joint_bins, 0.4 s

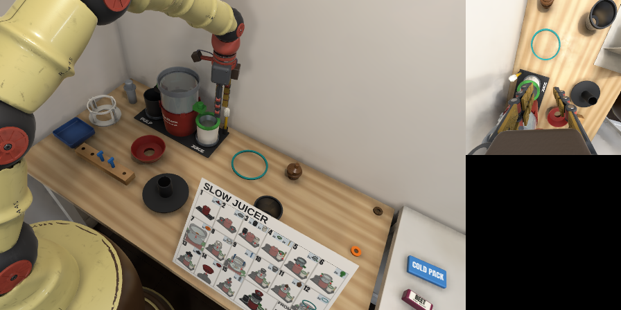R joints 10 26 25 74 1 55 68, 688 -113 249, 0 2 -100, -98 -18 0, 46. Torso joints 252. Base. Camera 8 -369 904, 61 17 -78, 37 -92 9

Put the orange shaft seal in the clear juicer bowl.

156 132 133 130 128 118 100 89 128 128 128 128
